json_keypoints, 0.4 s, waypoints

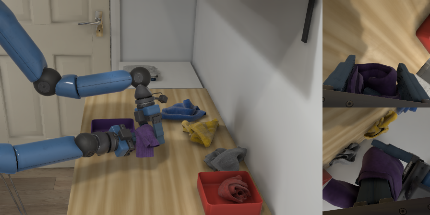R 597 61 905, 86 48 -18, -34 79 50, 4. L 630 74 884, 20 -37 -91, 44 -79 42, 74. Base. Camera 501 -1135 1590, 11 90 -43, 99 -11 3
{"right": {"points": [494.1, 2.4, 926.7, 600.9, 50.9, 898.6, 592.6, 70.1, 910.8]}, "left": {"points": [605.2, 118.0, 993.3, 650.6, 36.6, 904.3, 608.9, 110.8, 864.7]}, "base": [0.0, 0.0, 0.000]}

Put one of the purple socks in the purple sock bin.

{"right": {"points": [494.0, 2.5, 926.9, 600.4, 52.0, 899.4, 592.8, 69.5, 910.4]}, "left": {"points": [605.0, 118.1, 993.5, 648.3, 40.6, 902.5, 611.0, 106.9, 867.0]}, "base": [0.0, 0.1, 0.000]}
